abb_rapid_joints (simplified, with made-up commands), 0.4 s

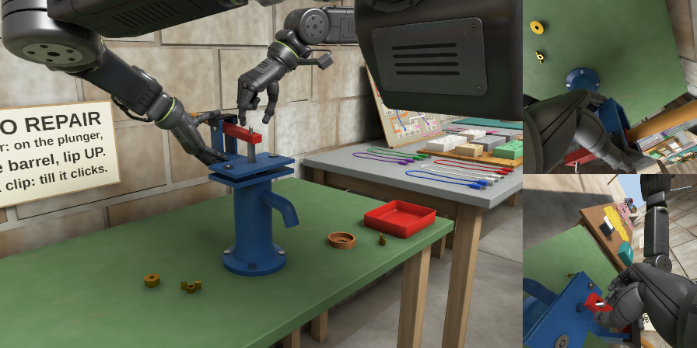R joints 83 29 -89 108 79 -49 -17, 465 51 306, 26 4 -97, -6 100 2, 26, tips 13 13 104, 13 65 105, 6 37 62, -8 34 55, -18 33 50. L joints 80 43 -102 80 139 -46 110, 571 79 261, 14 -99 -5, 12 -4 99, 81, tips 10 10 103, 19 -95 102, 4 -94 105, -9 -96 100, -24 -82 89. Torso joints 800. Base. Camera -193 462 414, 81 -52 -27, -55 -84 -2
T_ROB_R: MoveAbsJ [82.9,29.1,-89.2,108.5,79.2,-48.6,-17.4], v10, fine, tool0;
T_ROB_R: g_MoveTo 25.5;
T_ROB_R: Set_thumb [12.6,12.8,104.0];
T_ROB_R: Set_index [12.6,65.2,105.1];
T_ROB_R: Set_middle [5.7,36.7,62.2];
T_ROB_R: Set_ring [-8.2,33.9,55.2];
T_ROB_R: Set_little [-18.1,32.8,50.1];
T_ROB_L: MoveAbsJ [79.8,42.5,-101.7,80.0,138.6,-45.8,110.2], v10, fine, tool0;
T_ROB_L: g_MoveTo 80.6;
T_ROB_L: Set_thumb [10.5,10.3,102.6];
T_ROB_L: Set_index [19.2,-94.7,101.9];
T_ROB_L: Set_middle [3.8,-93.8,105.2];
T_ROB_L: Set_ring [-9.1,-96.5,99.9];
T_ROB_L: Set_little [-23.9,-82.2,88.8];
Set_torso [800.2];
Set_base [0.0,0.0,0.0];

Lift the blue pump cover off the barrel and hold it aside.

T_ROB_R: MoveAbsJ [82.9,29.2,-89.2,108.7,78.9,-48.6,-17.3], v10, fine, tool0;
T_ROB_R: Set_thumb [12.7,12.6,104.0];
T_ROB_R: Set_index [12.6,65.3,105.1];
T_ROB_R: Set_middle [5.7,36.9,61.4];
T_ROB_R: Set_ring [-8.2,33.9,55.3];
T_ROB_R: Set_little [-17.9,32.8,50.1];
T_ROB_L: MoveAbsJ [79.9,42.3,-101.4,79.5,139.5,-47.0,110.5], v20, fine, tool0;
T_ROB_L: g_MoveTo 77.1;
T_ROB_L: Set_thumb [16.3,-32.7,102.6];
T_ROB_L: Set_index [16.1,-47.6,106.0];
T_ROB_L: Set_middle [4.3,-61.9,104.9];
T_ROB_L: Set_ring [-9.7,-73.7,104.8];
Set_base [0.0,-0.2,0.0];
